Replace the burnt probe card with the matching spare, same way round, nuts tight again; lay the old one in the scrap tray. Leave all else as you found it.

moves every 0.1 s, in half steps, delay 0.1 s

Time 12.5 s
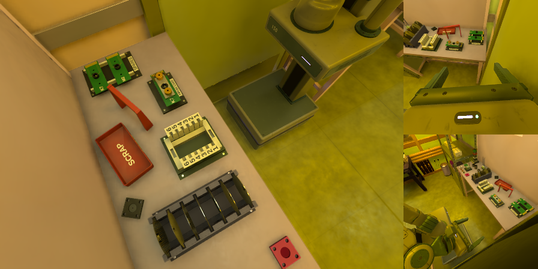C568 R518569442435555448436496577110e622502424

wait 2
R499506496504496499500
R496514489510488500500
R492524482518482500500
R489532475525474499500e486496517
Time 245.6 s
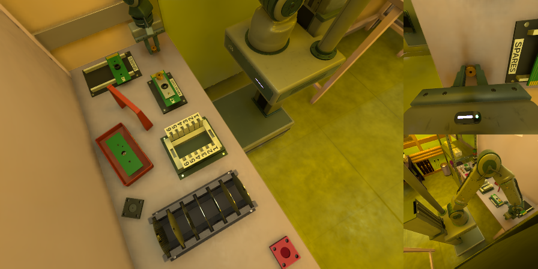C568 R447648401501600500412500452022e500520385

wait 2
R500482500
R500464500500498500500
R502446496500490500500
R506440489500476500500
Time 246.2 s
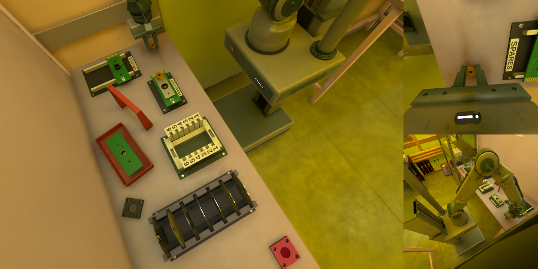C568 R447643401501600499413500451022e503518386

R508442477500448500500
R512454465500420500500
R514470458500404500500
R516484454500400500500
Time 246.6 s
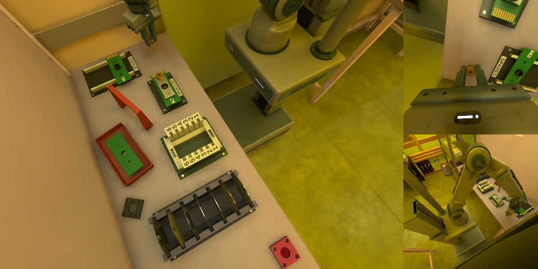C568 R449632395500600500442500418022e512512388

R516494454501398498500
R516498454501398498500
R516500454500398500500
R518500455498398499500
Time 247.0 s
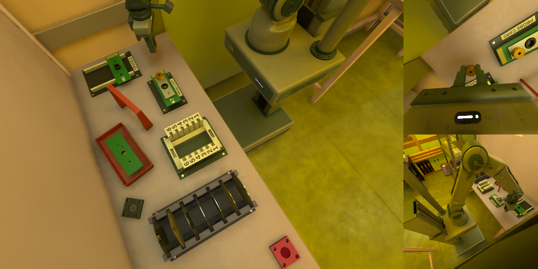C568 R453630385501600500513500401022e515510390

R517500457500398500500
R515500456500396500500
R516500454500396500500
R516500454501398498500
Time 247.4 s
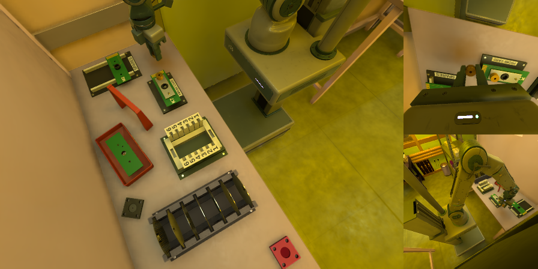C568 R456630376500600500577499436022e517509391

R516500454501398498500
R516500454500398500500
R516500454500398500500
R516500454500396500500
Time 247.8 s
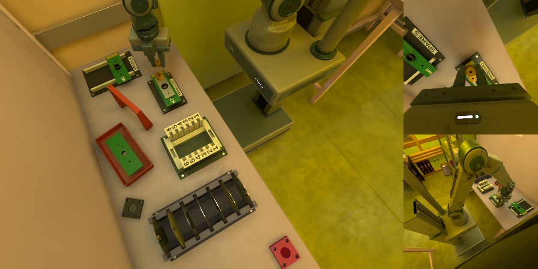C568 R460630366500600500600500505022e517509392

R516500454501396498500
R516500454501398498500
R516500454500398500500
R515500456500398500500
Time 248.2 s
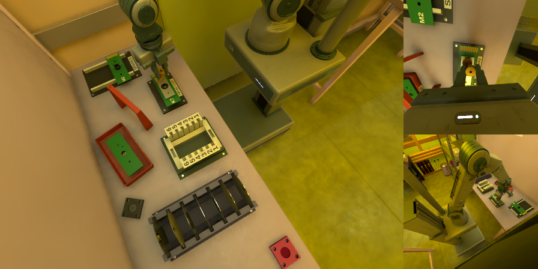C568 R464630356501600500569499572022e516509392

R515500456500398500500
R515502456500398500500
R514504458500406500500
R513506464501420498500
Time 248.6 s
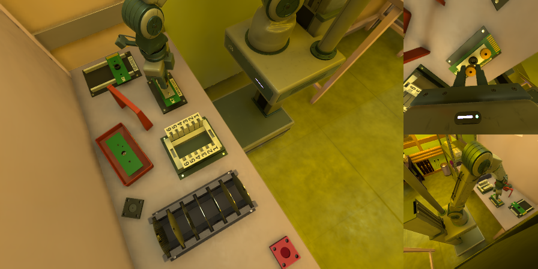C568 R467631347500600500502500600022e513511393

R509512475501444498500
R506516485498466499500
R504510493498484499500
R501504498500496500500
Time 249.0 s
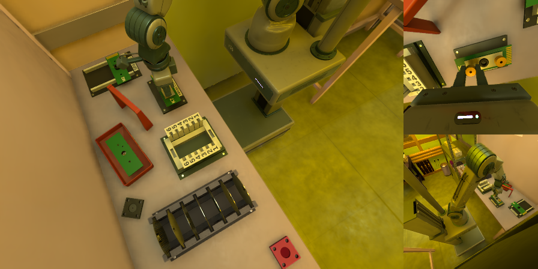C568 R469633342501600499466501594022e509513393

R500500500
hold
R501500503500500500500
R502504501
